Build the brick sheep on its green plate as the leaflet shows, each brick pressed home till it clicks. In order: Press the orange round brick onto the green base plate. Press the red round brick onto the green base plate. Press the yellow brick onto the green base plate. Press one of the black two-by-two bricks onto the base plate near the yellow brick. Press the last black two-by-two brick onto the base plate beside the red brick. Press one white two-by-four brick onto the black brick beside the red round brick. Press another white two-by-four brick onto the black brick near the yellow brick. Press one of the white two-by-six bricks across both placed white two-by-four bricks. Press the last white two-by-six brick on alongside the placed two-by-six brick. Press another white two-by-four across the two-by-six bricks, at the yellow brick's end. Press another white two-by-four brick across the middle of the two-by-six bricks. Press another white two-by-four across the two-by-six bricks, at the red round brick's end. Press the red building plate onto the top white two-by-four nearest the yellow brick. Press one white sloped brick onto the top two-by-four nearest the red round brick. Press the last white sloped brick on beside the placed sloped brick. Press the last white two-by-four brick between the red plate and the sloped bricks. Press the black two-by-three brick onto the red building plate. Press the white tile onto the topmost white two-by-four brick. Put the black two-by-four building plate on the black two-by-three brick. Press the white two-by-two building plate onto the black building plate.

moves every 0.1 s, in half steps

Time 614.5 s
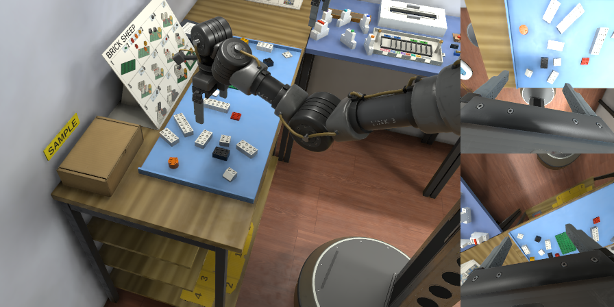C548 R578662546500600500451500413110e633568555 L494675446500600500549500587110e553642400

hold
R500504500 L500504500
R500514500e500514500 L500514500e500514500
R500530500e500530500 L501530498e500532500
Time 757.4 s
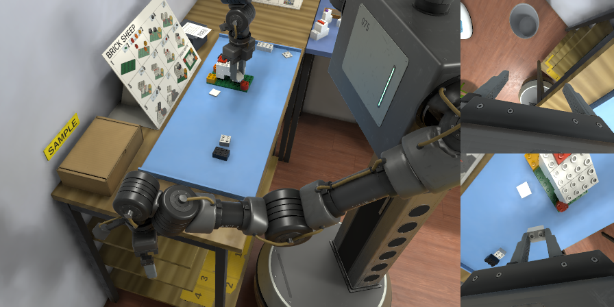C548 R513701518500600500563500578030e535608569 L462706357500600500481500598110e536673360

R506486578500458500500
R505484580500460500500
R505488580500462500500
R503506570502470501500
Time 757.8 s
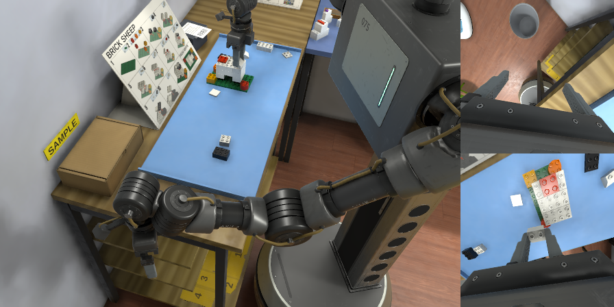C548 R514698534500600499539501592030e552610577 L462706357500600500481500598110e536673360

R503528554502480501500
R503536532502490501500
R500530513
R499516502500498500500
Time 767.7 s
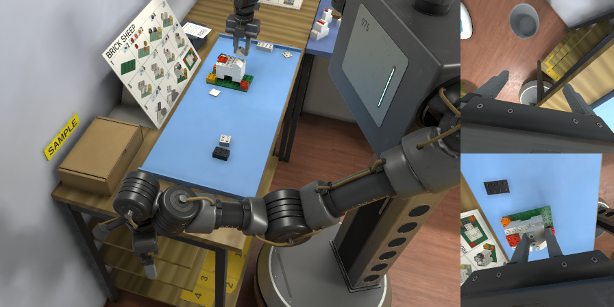C548 R517701550500600500595500470031e565611580 L462706357500600500481500598110e536673360

hold
R502502501
hold
hold
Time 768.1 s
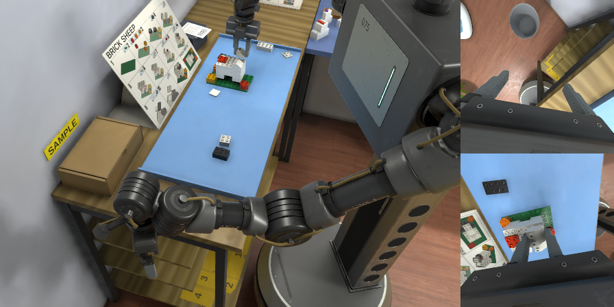C548 R517701550500600500595500470031e564611580 L462706356500600500481500598110e536673360

hold
R501504498
R500506496
R500512496
R500516496
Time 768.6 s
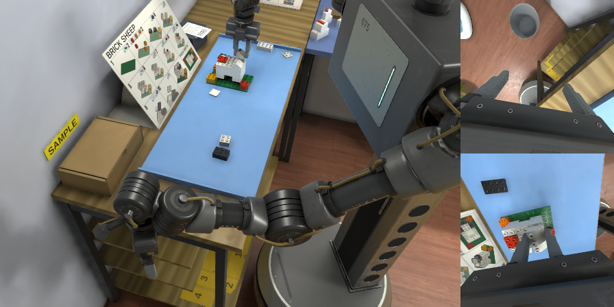C548 R517703549500600500595500470031e564611580 L462706357500600500481500598110e536673360

R499520497
R499518497
R499514497
R501510498
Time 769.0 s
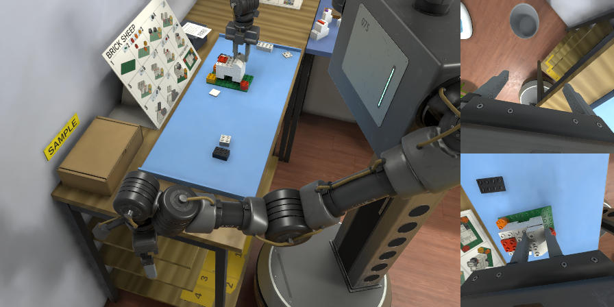C548 R517706549500600500595500470031e562611579 L462706357500600500481500598110e536673360

hold
hold
hold
R498504499
R494504499
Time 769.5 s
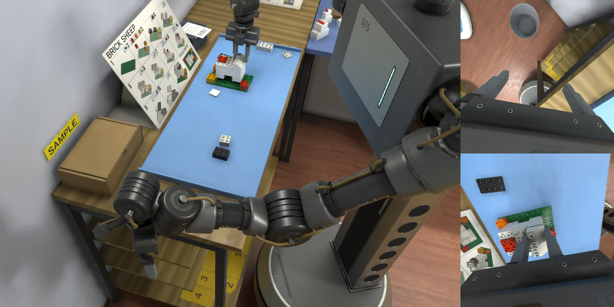C548 R517706549500600500595500470031e562611579 L462706356500600500481500598110e536673360

hold
R496506500
R498508499
R501512498
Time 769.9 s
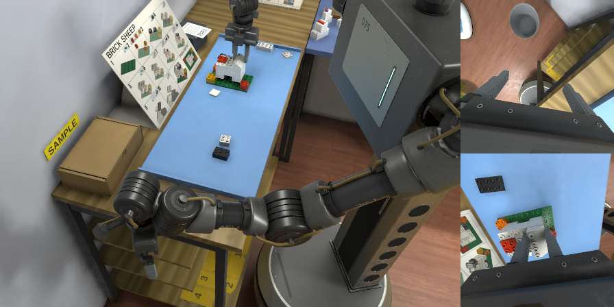C548 R517707549500600500595500470031e561612579 L462706356500600500481500598110e536673360

R503516499
R503522499
R501524498
hold
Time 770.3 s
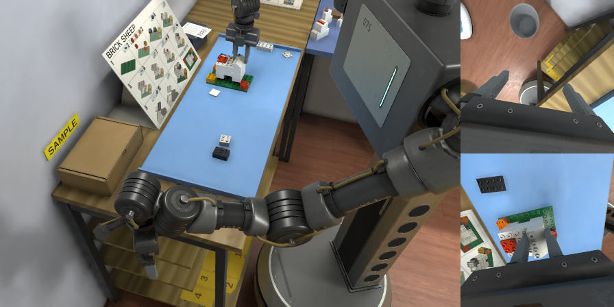C548 R517707549498600501595502470031e562611579 L463706356500600500481500598110e536673360

hold
R501514498
R501506498
R501502498
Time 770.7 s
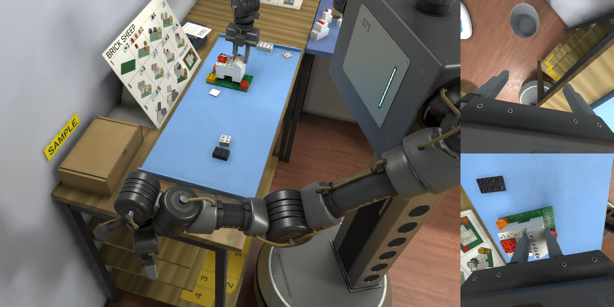C548 R517707549498600501595502470031e562611579 L462707356500600500481500598110e536673360

R501500498497500496512
hold
R501500498
hold
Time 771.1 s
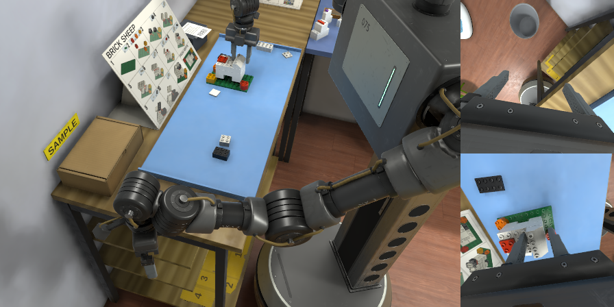C548 R517707548499600500595500470043e562611579 L462706356500600500481500598110e536673360

R500498500
R500486500
R500474500
R500468500
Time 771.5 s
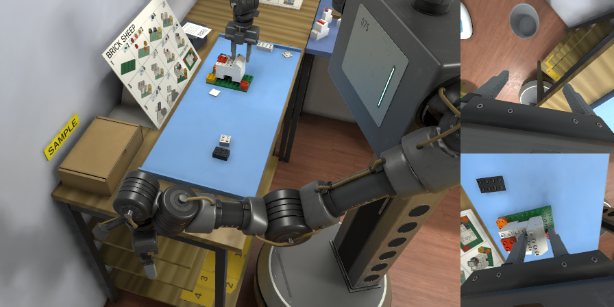C548 R517706549500600500595500470043e562611580 L462706357500600500481500598110e536673360

R500472500
R496480503
R491490505
hold
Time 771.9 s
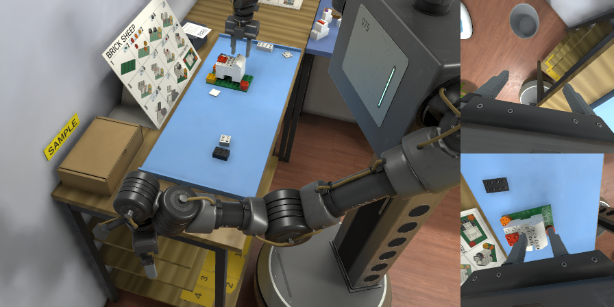C548 R516701549500600500595500470043e563611580 L462706356500600500481500598110e536673360

R496500503
hold
R500500500500500500460
R501500498500500500460
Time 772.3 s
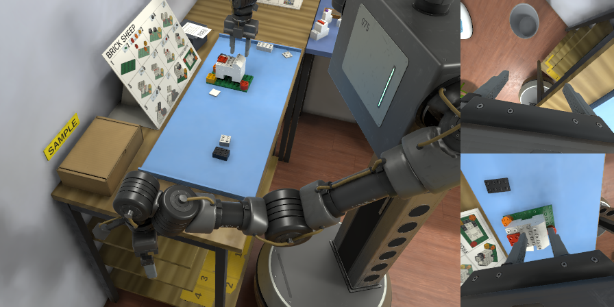C548 R516701549500600500595500470043e563611580 L462706357500600500481500598110e536673360

R501500498500500500460
R500500500500500500462
hold
hold
